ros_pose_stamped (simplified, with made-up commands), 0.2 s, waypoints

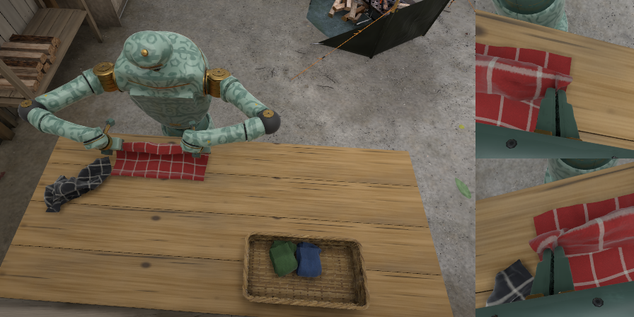R 411 -188 868, -36 0 -93, 0 100 0, 2. L 400 175 869, -36 -1 -93, 0 100 -1, 2. Base. Camera 988 364 1900, -48 -2 -88, -6 100 1
right_pose: {position: {x: 0.4106, y: -0.1875, z: 0.8682}, orientation: {x: 0.002, y: -0.983, z: -0.001, w: 0.183}}
right_gripper: {position: 0.0018}
left_pose: {position: {x: 0.4002, y: 0.1749, z: 0.8686}, orientation: {x: -0.002, y: -0.983, z: 0.003, w: 0.181}}
left_gripper: {position: 0.0016}
base: {forward: 0.0000, left: 0.0000, turn_left: 0.000}

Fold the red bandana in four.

right_pose: {position: {x: 0.4309, y: -0.1875, z: 0.8874}, orientation: {x: 0.006, y: -0.988, z: 0.002, w: 0.152}}
right_gripper: {position: 0.0006}
left_pose: {position: {x: 0.4205, y: 0.1757, z: 0.8879}, orientation: {x: -0.002, y: -0.989, z: 0.000, w: 0.151}}
left_gripper: {position: 0.0000}
base: {forward: -0.0001, left: -0.0001, turn_left: 0.000}
